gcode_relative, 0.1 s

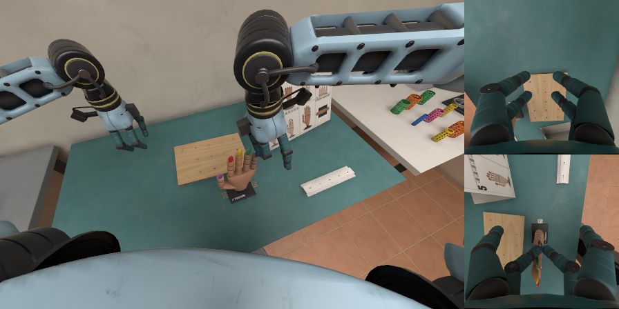R 357 -50 262, 11 -20 -97, -88 -48 0, 112, tips 19 -66 131, 19 66 131, -19 8 131, -19 -8 132. L 389 323 199, 0 0 -100, 95 31 0, 33, tips 19 24 131, 19 -25 131, -19 -24 131, -19 24 131. Base. Camera 123 9 566, 55 6 -83, 10 -99 0

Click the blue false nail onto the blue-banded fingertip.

T1 G91 G1 X1.1 Y0.6 Z-1.1 A0.0 B0.0 C0.4 S111.7
T2 G91 G1 X0.0 Y0.0 Z0.0 A0.0 B0.0 C0.0 S32.6
